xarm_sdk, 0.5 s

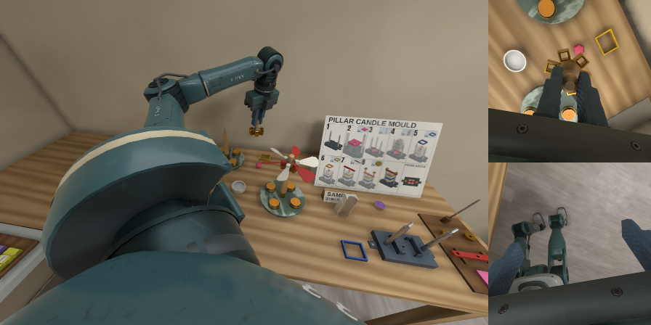R 410 -301 1296, 0 0 -100, 0 -100 0, 110. L 396 556 1064, -1 21 -98, 100 9 0, 17. Base. Head 61 41. Camera 70 74 1356, 37 66 -65, 87 -49 0
right.set_servo_cartesian([410.4, -301.3, 1296.0, -180.0, 0.0, 0.0])
right.set_gripper_position(850)
left.set_servo_cartesian([396.2, 556.0, 1064.5, 179.8, -11.9, 95.1])
left.set_gripper_position(129)
base.move(0.0, 0.0, 0.0)
head.move(60.8, 40.7)

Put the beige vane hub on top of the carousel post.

right.set_servo_cartesian([410.6, -301.1, 1296.0, -180.0, 0.0, 0.0])
left.set_servo_cartesian([358.8, 691.4, 1072.0, 180.1, -11.8, 116.7])
left.set_gripper_position(70)
